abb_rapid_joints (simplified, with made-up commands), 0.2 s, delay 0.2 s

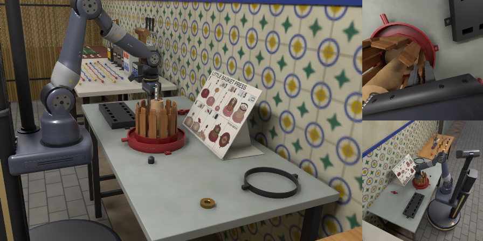R joints -8 26 97 0 57 8, 452 55 134, 0 0 -100, 0 100 0, 13. Torso joints 429. Base. Camera -16 -1335 587, 38 86 -33, 92 -40 3
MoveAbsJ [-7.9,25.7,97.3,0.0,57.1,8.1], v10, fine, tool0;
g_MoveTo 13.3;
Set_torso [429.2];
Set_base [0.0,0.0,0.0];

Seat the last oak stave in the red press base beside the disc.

MoveAbsJ [-7.8,25.1,98.0,0.1,56.6,8.0], v20, fine, tool0;
g_MoveTo 32.2;
Set_torso [428.3];
Set_base [0.0,0.1,0.0];
